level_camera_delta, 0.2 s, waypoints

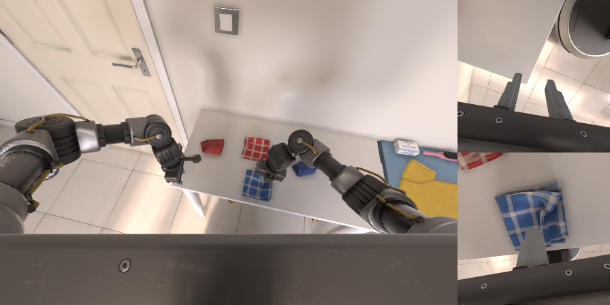R 144 786 325, -14 99 3, 96 15 -25, 0. L -194 750 318, 0 100 0, -6 0 -100, 38. Base. Head 0 60. Camera 1623, 0 87 50, 100 0 0

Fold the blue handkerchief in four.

R480510510496500485500 L499501500 B500500501 E502499
